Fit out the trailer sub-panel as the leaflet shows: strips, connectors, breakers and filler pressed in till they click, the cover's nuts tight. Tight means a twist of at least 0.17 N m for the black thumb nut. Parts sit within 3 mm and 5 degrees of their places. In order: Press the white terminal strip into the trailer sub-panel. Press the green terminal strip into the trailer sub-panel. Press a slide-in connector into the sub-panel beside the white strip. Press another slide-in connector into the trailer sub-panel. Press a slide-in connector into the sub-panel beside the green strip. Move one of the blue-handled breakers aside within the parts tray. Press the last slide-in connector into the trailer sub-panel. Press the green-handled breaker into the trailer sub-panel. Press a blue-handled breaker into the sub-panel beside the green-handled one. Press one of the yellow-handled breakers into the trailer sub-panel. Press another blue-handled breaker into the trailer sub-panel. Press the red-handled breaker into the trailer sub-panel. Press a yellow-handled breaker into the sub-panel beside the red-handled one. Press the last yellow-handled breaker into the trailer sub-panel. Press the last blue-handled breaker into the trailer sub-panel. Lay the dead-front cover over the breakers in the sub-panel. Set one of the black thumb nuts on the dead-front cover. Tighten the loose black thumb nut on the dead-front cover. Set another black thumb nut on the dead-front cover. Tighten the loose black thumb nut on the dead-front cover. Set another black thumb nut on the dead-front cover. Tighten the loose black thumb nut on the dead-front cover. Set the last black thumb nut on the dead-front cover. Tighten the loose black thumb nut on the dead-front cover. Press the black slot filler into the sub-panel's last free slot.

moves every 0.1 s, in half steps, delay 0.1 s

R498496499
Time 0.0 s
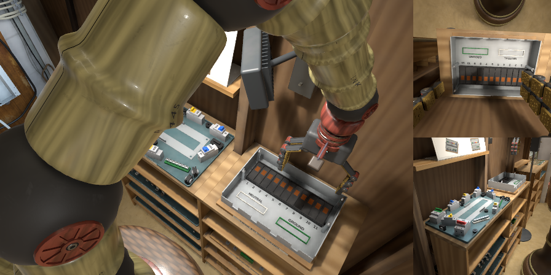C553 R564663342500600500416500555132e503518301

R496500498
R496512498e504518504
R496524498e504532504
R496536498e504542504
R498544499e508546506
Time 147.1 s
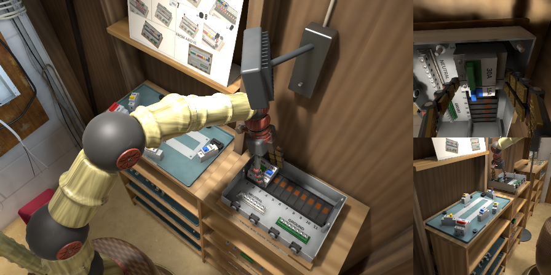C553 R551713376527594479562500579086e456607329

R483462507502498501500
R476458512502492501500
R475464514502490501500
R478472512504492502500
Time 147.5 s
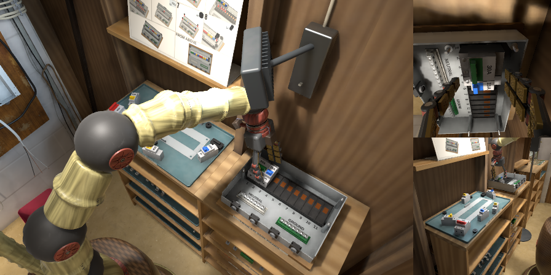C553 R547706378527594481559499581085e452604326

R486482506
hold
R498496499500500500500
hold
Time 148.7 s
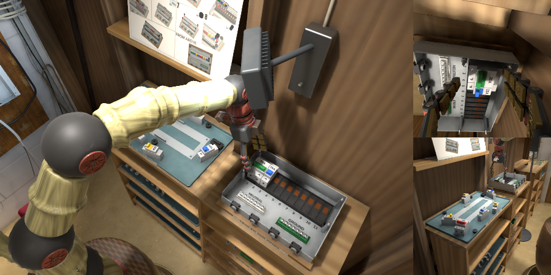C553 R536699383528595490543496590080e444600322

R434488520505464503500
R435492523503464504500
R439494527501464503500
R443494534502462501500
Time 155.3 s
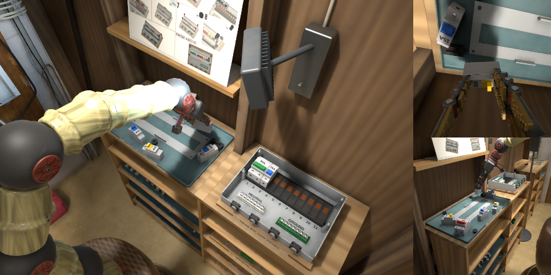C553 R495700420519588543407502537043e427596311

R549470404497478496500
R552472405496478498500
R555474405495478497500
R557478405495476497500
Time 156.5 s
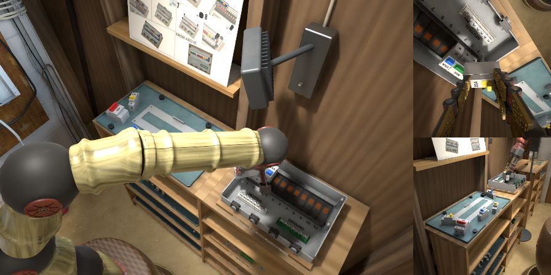C553 R534689364494592539404505473043e443597304

R570508464493464501500
R564512479495464502500
R558516491498464504500
R553520502500464504500
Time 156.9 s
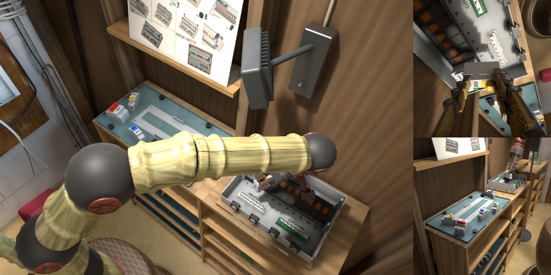C553 R547691359483593533413502450043e458602307

R547522513503464504500
R537522525504468504500
R525522531506472505500
R514522530506478505500
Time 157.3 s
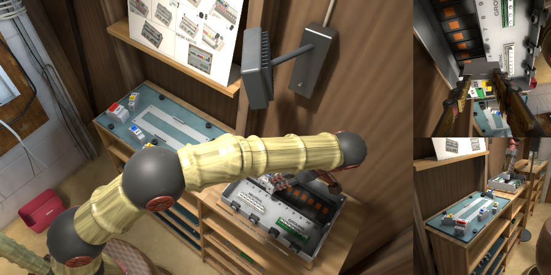C553 R557698363470591529431500428043e479614314

R510520525504482504500
R505518521504488504500
R502516514504494502500
R500508504502498501500
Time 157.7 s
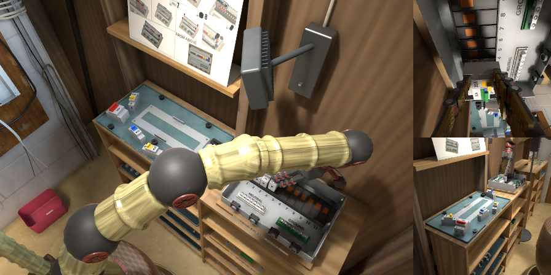C553 R560703368464589528438500421043e486620317

hold
R496496498
hold
hold
hold
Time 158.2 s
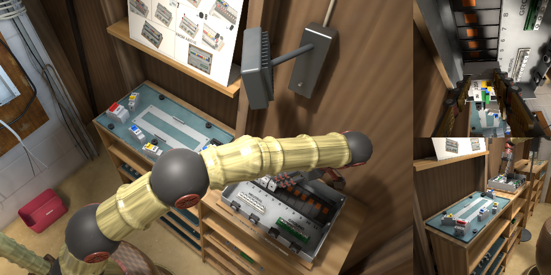C553 R559703368464589528438500421043e486620317

R496496500
hold
hold
hold
R496496500504500497500
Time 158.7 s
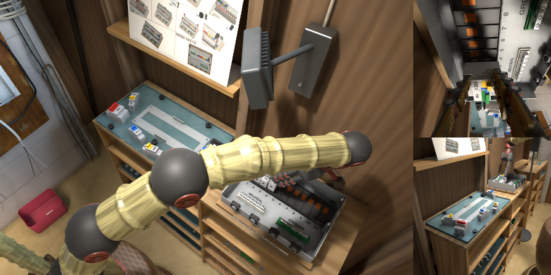C553 R559703368464589528438500421043e486620317

R493498501504500496500
R491498500507500495500
R491500500508500493500
R493500501508500493500
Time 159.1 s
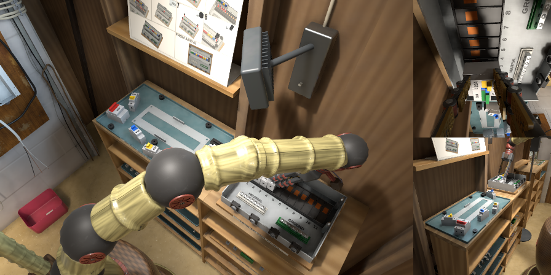C553 R558704369467589533438506421043e483618316

R495498502504498496500
R495504502503498499500
R495508502
R493506501499500502500
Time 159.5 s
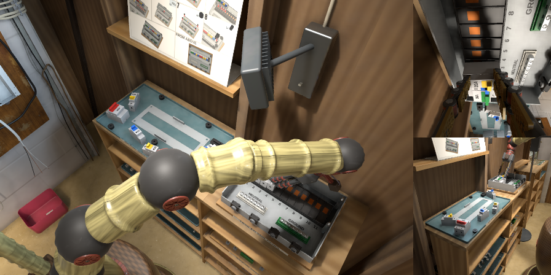C553 R558705369469589535439510421043e481617315

R493502501496500503500
R495502502492498507500
R496506503488498510500
R496510503488498510500
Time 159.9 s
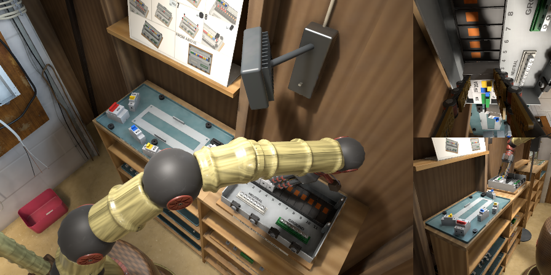C553 R558706369467589532439505421043e483618316

R495514502
R496516500
R496522500
R496530500499500502500
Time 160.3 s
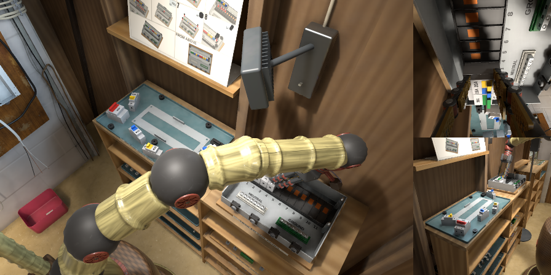C553 R559707369464589529439501421043e486621318

R495534502
R493536501
R493534501
R493524501
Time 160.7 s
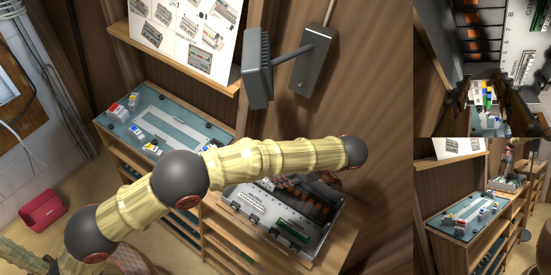C553 R559707369464588530439502421043e487622318

R493512501
R493502501
R493492501
R493490501
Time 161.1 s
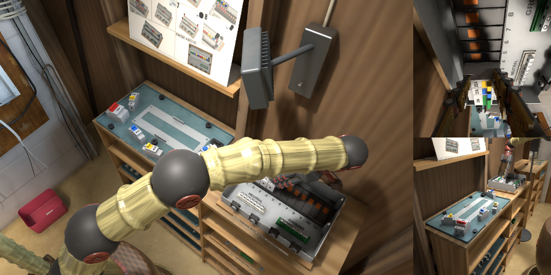C553 R559707369464588530439501421043e486621318

hold
hold
R493490501498500499512
hold
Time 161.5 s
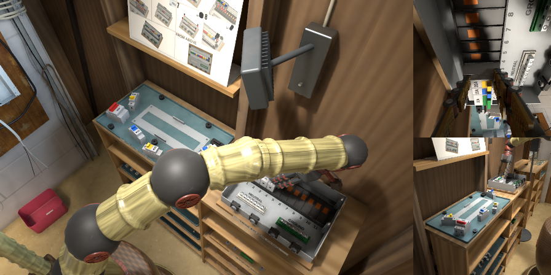C553 R559707369464589529439501421043e486620318

hold
hold
R496494500
hold
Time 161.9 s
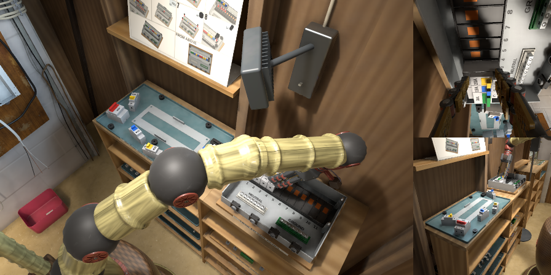C553 R558706370465589529439501421054e485620318

R501500498
hold
R499488497
R504476493
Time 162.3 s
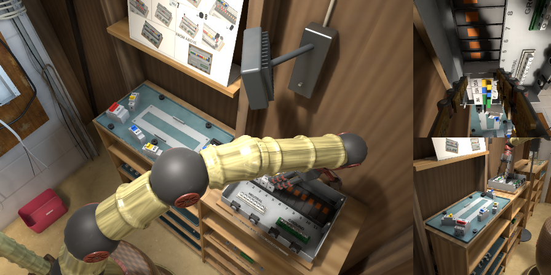C553 R559706369464589529439501421056e485620318

R499466493501502498500
R479460496502504496500
R453464505504506493500
R425476516504508488500
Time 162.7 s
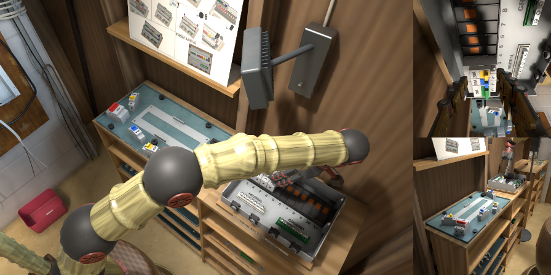C553 R557700369467589530437503422055e483617316

R410490524505512487500
R403496527505512487500
R405502528504512488500
R406506531502514492500
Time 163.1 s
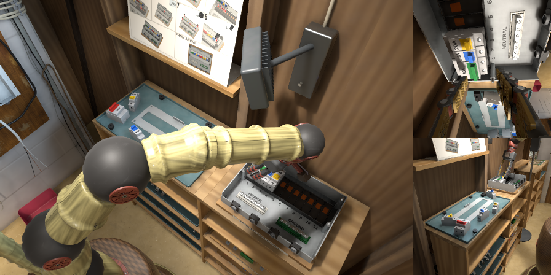C553 R538698374479591536431512428055e462605313

R408508536499516493500
R409504542494516495500
R413498548487516495500
R423490555481516497500
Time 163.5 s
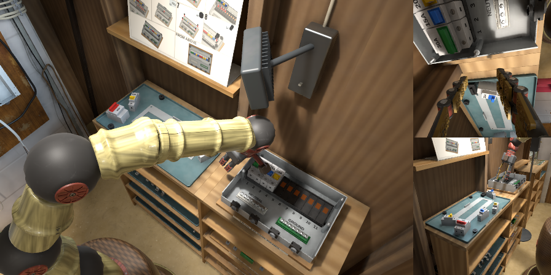C553 R516700384489594534423513438055e440598310

R434482556479516501500
R448480554479514501500
R459484546481510502500
R467490539485508504500
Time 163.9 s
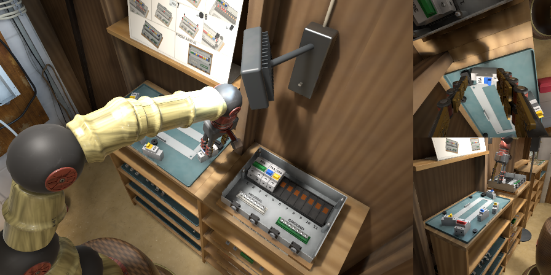C553 R504697396492598519417504445055e436597314

R477500529490506502500
R486508515495504502500
R493508505497502501500
hold
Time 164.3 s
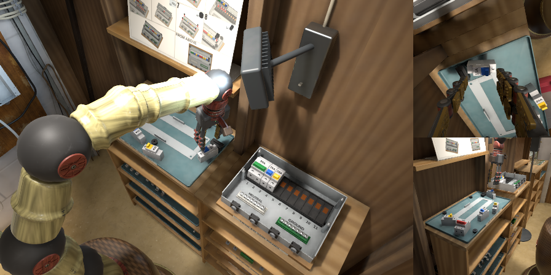C553 R500699401492599514415500448055e437598318

hold
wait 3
R501498498
R502498496
hold
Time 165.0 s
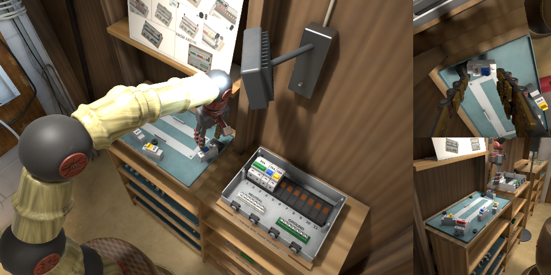C553 R500699401492599514415500448055e438598319

hold
hold
R498512499
R499526502
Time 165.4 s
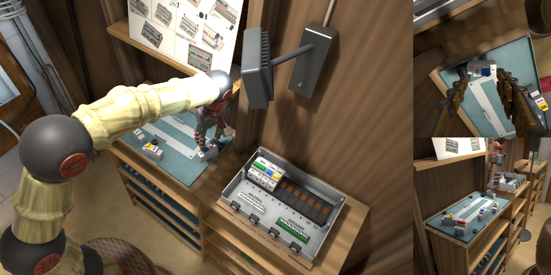C553 R501700401492599514415500448055e438599319

R498538504502500501500
R496544503
R496544503
R496536504
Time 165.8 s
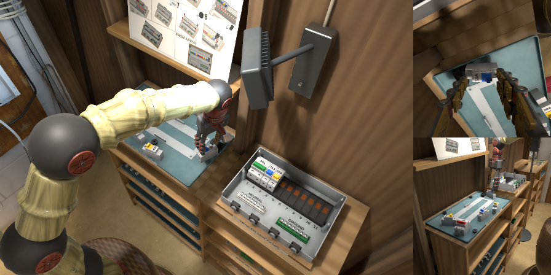C553 R500709402491599514415500448055e440600321

R496526503
R497518501
hold
hold
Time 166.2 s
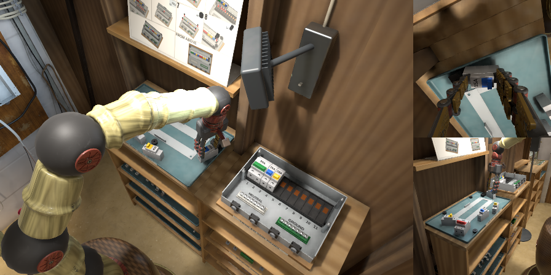C553 R500715403491599514415500448055e441602323

R499496497
hold
R501498498500500500478
hold
hold
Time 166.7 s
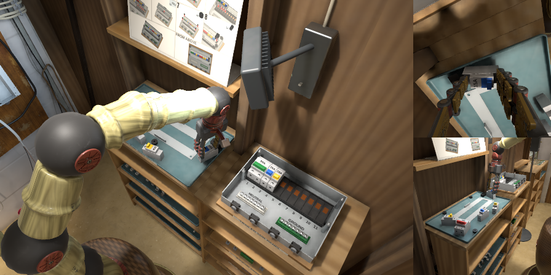C553 R500715403491599514415500448055e441602323

hold
hold
hold
hold
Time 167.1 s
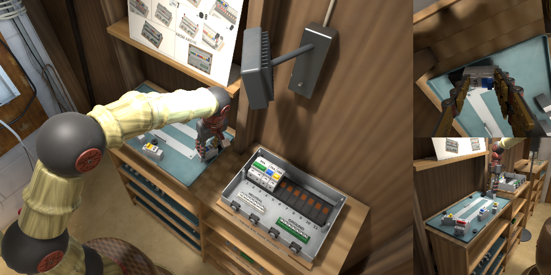C553 R500715403491599514415500448044e441602323

hold
hold
hold
R499494497
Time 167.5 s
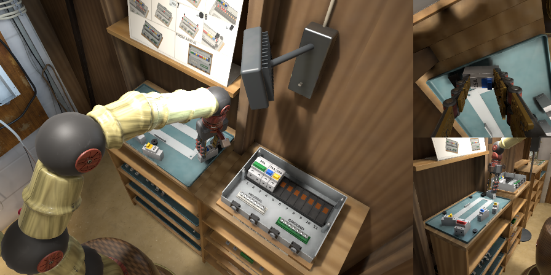C553 R500715403491599514415500448043e441602323

R500482496
R502466492501500498500
R506456474504498496500
R512452454507498495500
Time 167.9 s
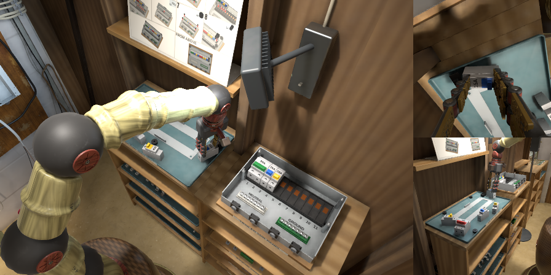C553 R500710402492599515415501447043e439600319

R520452434508498493500
R526452421510498489500
R534456414510498489500
R540456413510498489500
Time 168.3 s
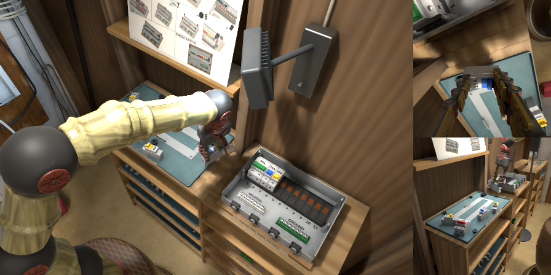C553 R505701387498597523416511447043e430596306

R548460414507498490500
R556464416502496492500
R566470423498494495500
R575476431496494496500
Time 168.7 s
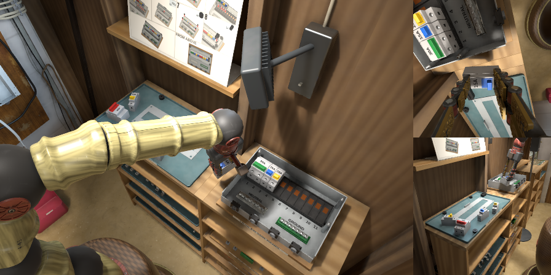C553 R516692369504596528419519445043e427595301

R584484440493492496500
R591488448491490500500
R599496460487488503500
R601506473487486503500
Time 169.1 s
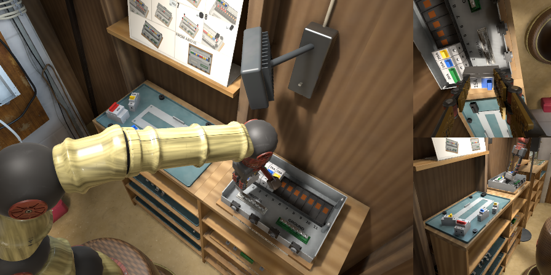C553 R532690358503597524422518440043e436596303

R600514492487482504500
R591522510487480507500
R574528531490482506500
R553532542492484507500
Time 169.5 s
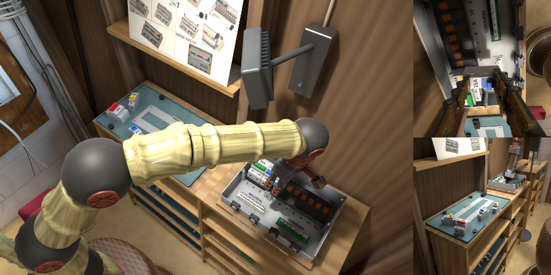C553 R553693355495599515430507429043e459603310

R532528543496486507500
R517528538499490506500
R507522526501494503500
R502518514
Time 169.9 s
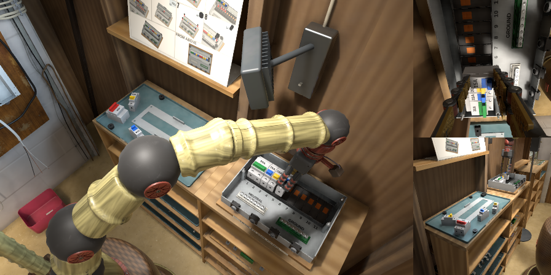C553 R562701364487599510438500422043e475612319

hold
R497502501500500500500
hold
hold
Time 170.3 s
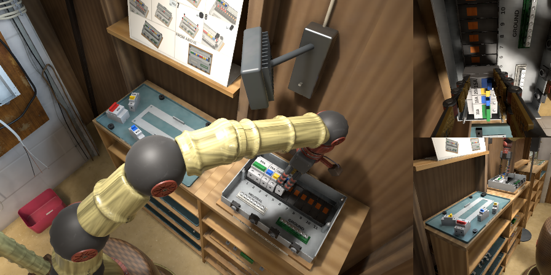C553 R563703366487599510438500421043e476613320

hold
hold
R496494500
R493494501
hold
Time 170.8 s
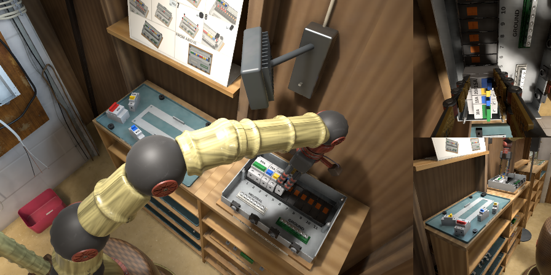C553 R562703366487599510438500421043e475613320

hold
hold
R498496499503500499500
R496498500504500496500
